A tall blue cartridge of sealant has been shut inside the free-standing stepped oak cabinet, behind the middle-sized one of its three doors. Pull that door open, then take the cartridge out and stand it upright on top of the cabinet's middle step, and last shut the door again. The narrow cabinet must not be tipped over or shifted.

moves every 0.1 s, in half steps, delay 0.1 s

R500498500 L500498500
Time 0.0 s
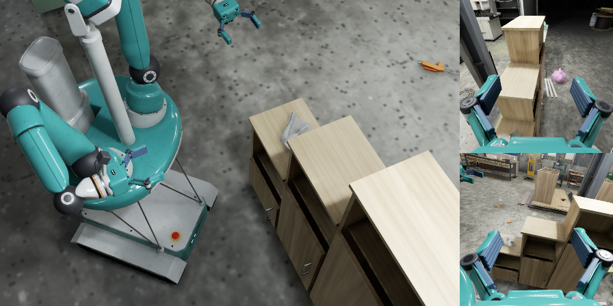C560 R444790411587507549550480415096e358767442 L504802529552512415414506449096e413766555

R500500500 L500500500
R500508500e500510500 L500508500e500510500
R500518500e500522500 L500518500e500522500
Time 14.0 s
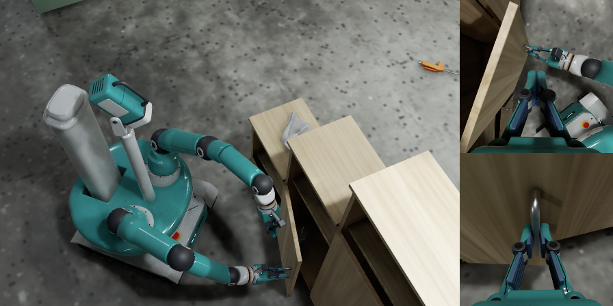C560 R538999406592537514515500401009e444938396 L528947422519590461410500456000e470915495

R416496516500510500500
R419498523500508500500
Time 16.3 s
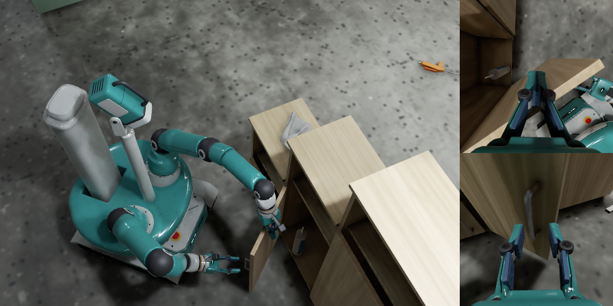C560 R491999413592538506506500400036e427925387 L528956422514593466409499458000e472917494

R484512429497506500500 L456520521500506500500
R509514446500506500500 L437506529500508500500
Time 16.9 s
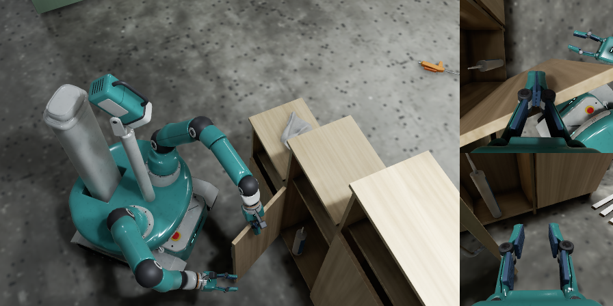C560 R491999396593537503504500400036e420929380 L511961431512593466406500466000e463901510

R563512539501488498500 L449496549502508501500
R561512545500488500511 L456496550502508501500
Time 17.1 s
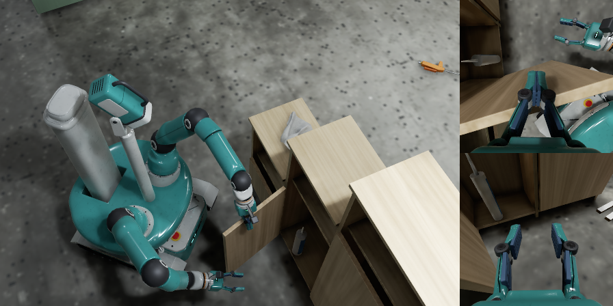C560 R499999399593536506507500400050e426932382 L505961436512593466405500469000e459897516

R557512547500488500500 L462498549502506501500
R554510547500488500508 L467498545502506501500
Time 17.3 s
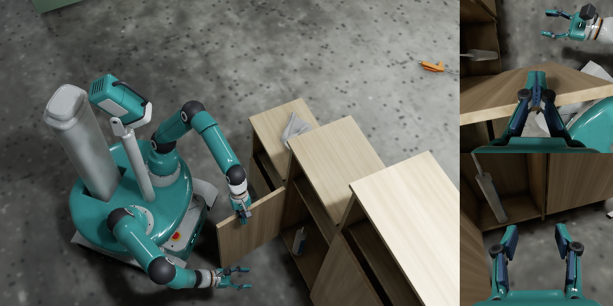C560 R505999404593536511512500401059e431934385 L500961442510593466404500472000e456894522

R547508544500490500500 L475498539503504502500
R544508542500490500508 L482496529503504502500
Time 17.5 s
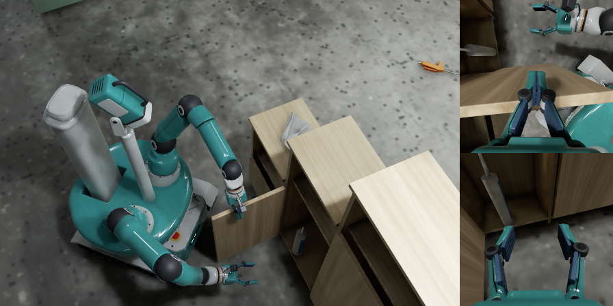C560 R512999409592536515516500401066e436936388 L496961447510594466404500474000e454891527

R547508544500490500500 L490488513
R552510551500490500512 L498474499
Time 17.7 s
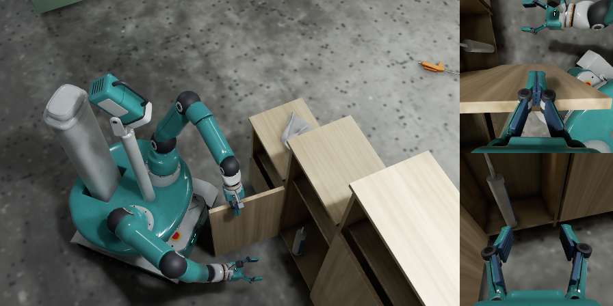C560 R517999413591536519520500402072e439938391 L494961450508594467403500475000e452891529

R558510558501488498500 L501440496
R567512567501486498500 L499412504
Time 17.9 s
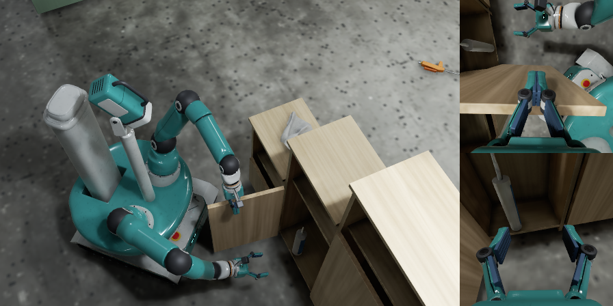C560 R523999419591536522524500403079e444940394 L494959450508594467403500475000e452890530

R573512572498486499500 L491416528
R572514574498488499500 L483438550
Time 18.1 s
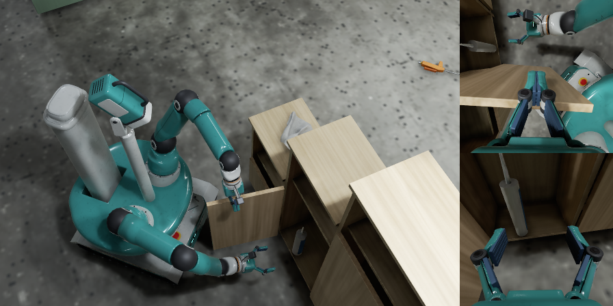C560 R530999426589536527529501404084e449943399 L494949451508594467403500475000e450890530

R567512570501488498500 L481458564
R560510562501490498500 L481470566
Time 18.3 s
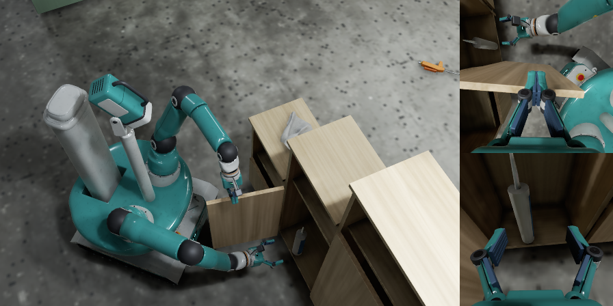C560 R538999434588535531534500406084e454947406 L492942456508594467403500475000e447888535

R547506547500494497500 L483478555
R533502533500496497500 L488486539
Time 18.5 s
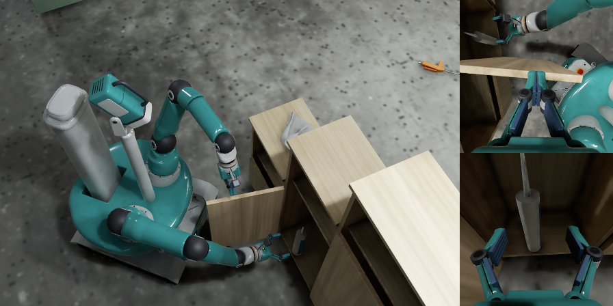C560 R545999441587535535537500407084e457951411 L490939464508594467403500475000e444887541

R515500517500498500500 L495492519
R503498505 L498496506
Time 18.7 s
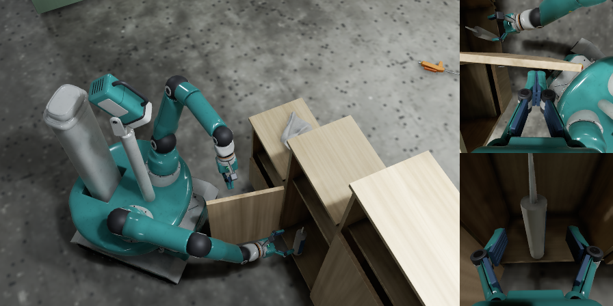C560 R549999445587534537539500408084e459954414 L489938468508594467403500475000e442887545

hold
hold
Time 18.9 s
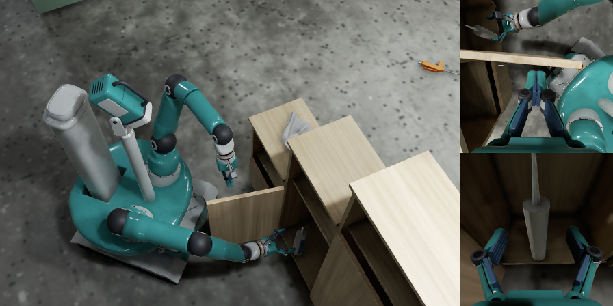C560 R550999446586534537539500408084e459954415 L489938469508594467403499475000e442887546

R518504506
R539512515
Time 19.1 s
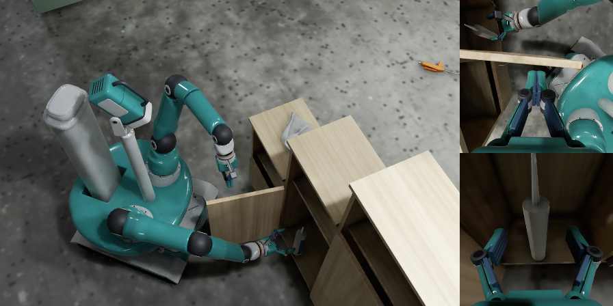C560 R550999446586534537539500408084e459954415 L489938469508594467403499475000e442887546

R553518523
R557518524
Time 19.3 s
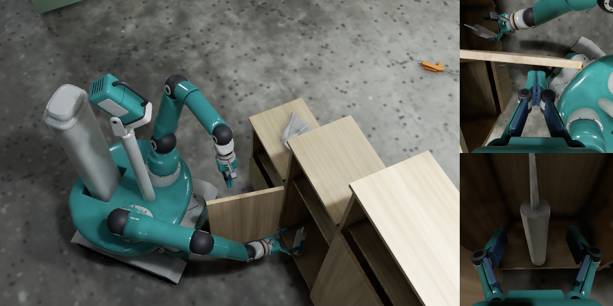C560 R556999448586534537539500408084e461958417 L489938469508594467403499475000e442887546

R550516521
R538512517
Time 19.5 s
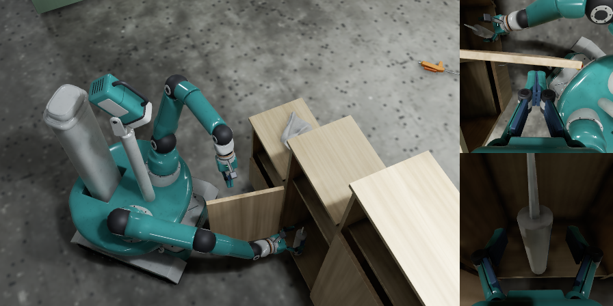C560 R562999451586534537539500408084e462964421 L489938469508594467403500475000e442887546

R521506509
R506500502
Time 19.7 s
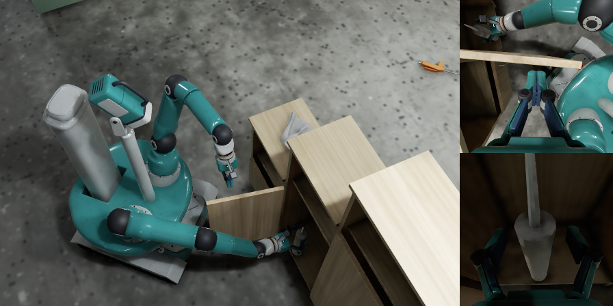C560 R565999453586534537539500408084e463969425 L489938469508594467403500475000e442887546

hold
R500496500500500500460
R500496500500500500460
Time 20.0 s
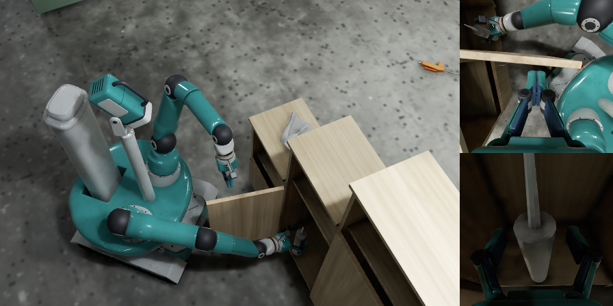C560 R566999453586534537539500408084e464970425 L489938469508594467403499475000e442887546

R500498500500500500460
R500498500500500500460
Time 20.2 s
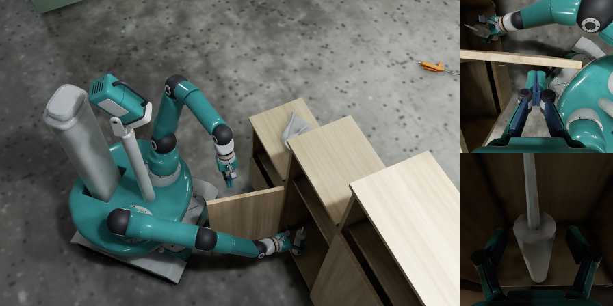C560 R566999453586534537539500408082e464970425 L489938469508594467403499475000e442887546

hold
hold
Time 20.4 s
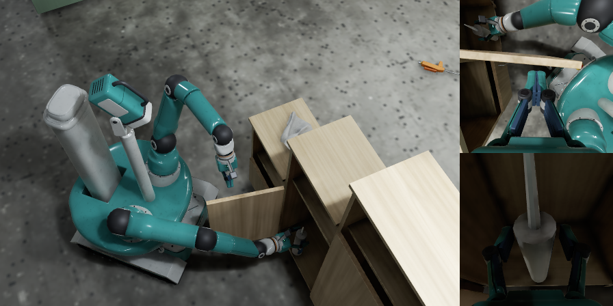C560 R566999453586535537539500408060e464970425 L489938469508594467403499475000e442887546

hold
hold
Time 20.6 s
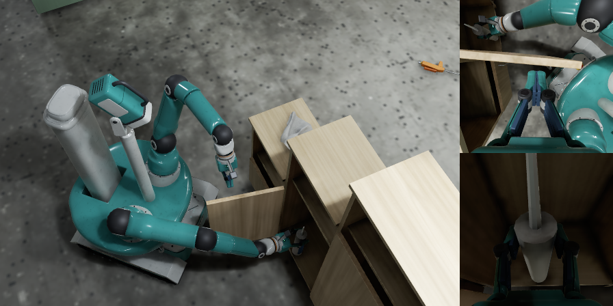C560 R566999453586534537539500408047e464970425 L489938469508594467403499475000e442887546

R497494500500500500494
R492486497
R485472493
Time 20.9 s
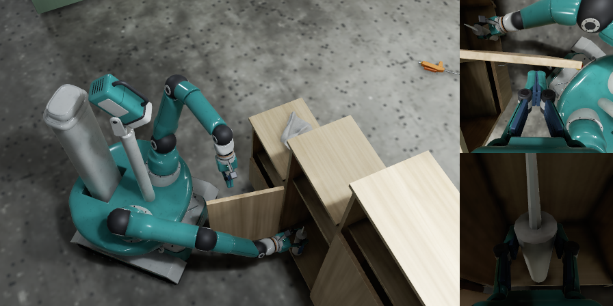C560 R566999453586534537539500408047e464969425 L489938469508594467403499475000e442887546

R477456487
R471446485500496497500
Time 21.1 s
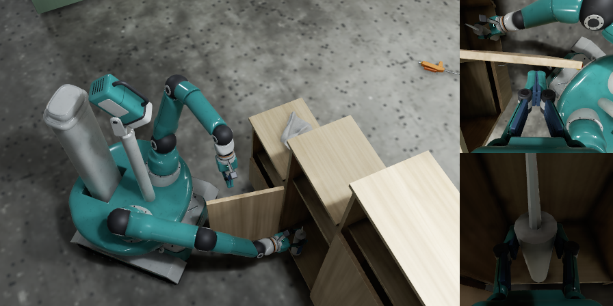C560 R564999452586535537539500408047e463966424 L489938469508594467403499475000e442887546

R471430485500494497500
R474414485500492500500
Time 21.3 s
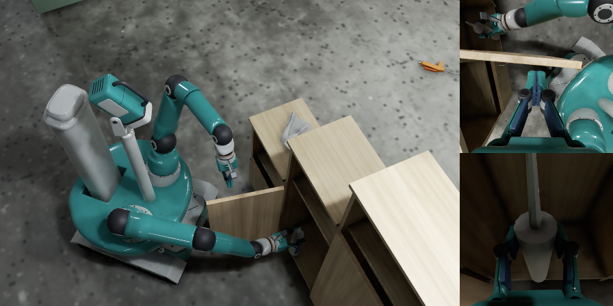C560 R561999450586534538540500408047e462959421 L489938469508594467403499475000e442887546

R478402486500492500500
R481398485501490498500
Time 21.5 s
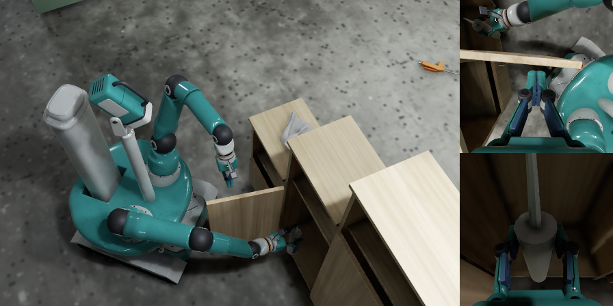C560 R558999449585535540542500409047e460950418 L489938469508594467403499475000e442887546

R484394488501490498500
R485394486498492499500
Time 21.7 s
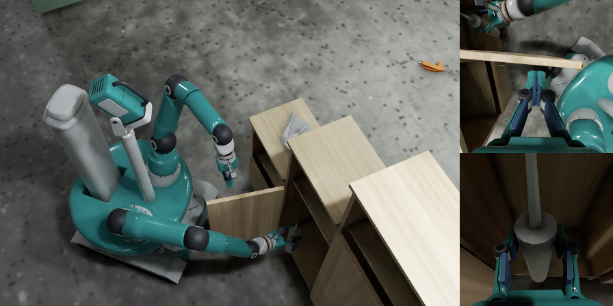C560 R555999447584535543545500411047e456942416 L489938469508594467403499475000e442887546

R486394489498492499500
R487394487501494498500
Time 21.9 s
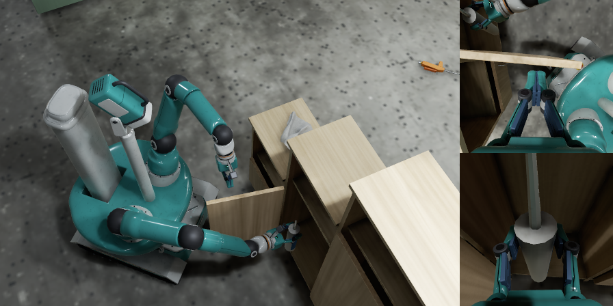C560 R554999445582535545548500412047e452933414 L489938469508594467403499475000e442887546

R489392489501494498500
R489392489
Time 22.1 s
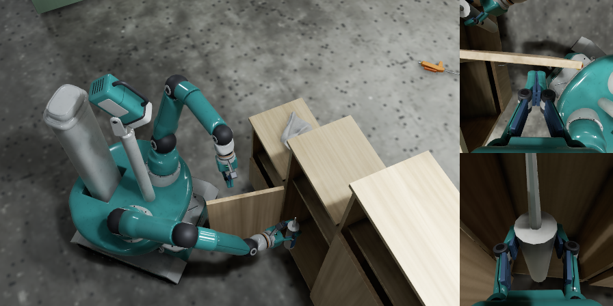C560 R552991444581535547550500413047e448926413 L489938469508594467403499475000e442887546

R490392487
R489394489500498497500
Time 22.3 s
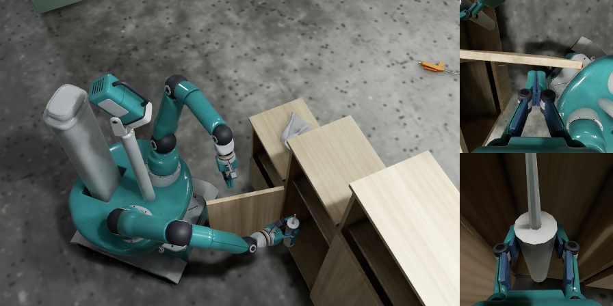C560 R551980443580535548551500414047e444920413 L489938469508594467403499475000e442887546

R489396489
R490396487
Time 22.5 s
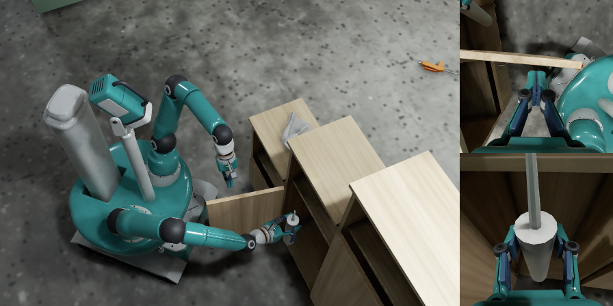C560 R550969441580534549552500414047e439915413 L489938469508594467403499475000e442887546

R490394487500500500500
R487396487500502500500
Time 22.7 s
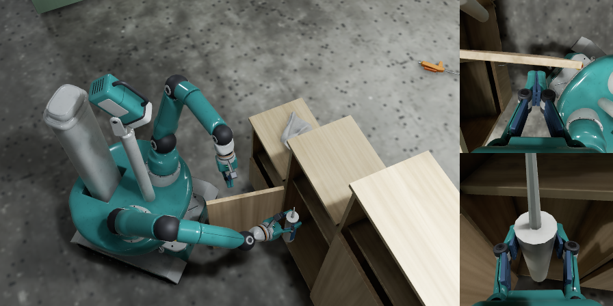C560 R548958440580534549552500415047e435910414 L489938469508594467403499475000e442887546

R487400487501504498500
R490408490501504498500
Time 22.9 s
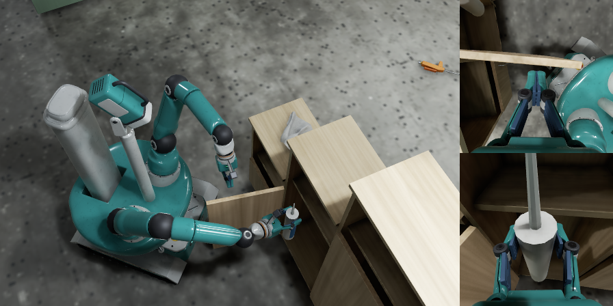C560 R547947439580535548552500414047e431906414 L489938469508594467403499475000e442887546

R492426491
R493446492500502500500
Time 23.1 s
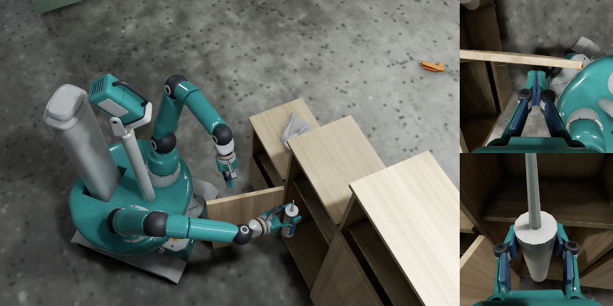C560 R546937437581535547550500414047e428904415 L489938469508594467403499475000e442887546

R497470498
R499486502501502498500
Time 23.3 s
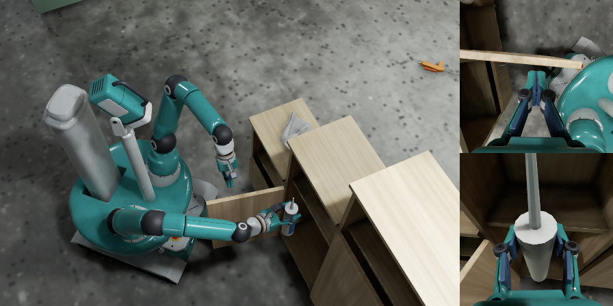C560 R545931436581535547550500413047e427902415 L489938469508594467403499475000e442887546

hold
hold
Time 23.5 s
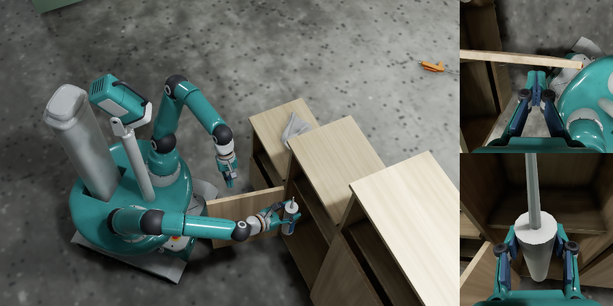C560 R545930436582534546549500413047e426902415 L489938469508594467403499475000e442887546

hold
R498492499 L499494502
